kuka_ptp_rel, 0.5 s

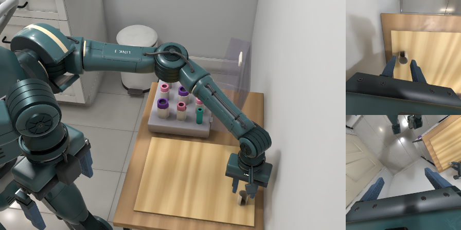R joints 141 26 -109 89 -45 97 -122, 404 -103 443, 0 0 -100, 0 100 0, 110. L joints 86 34 -105 53 97 -75 119, 595 316 67, -1 0 -100, -98 -19 1, 39. Torso joints 403. Base. Camera 765 -342 1040, -36 59 -72, 86 52 0

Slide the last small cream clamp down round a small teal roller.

R: PTP_REL {A1 -0.04, A2 -0.03, A3 -0.01, A4 -0.05, A5 -0.01, A6 0.00, A7 -0.03}
L: PTP_REL {A1 -3.01, A2 -1.36, A3 0.41, A4 -2.76, A5 -0.52, A6 2.13, A7 -1.10}
L: GRIP(17.9)
